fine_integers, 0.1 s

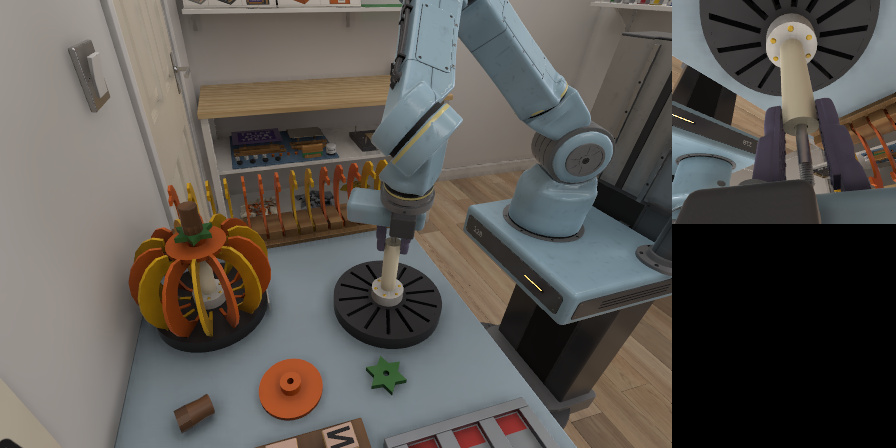R 488 135 983, -10 -17 -98, 87 -50 0, 23. Camera 705 519 1311, -24 -79 -56, -96 28 1
48835,13517,98332,26267,15156,-2574,2261

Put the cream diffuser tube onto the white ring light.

48835,13517,98032,26267,15153,-2575,1289
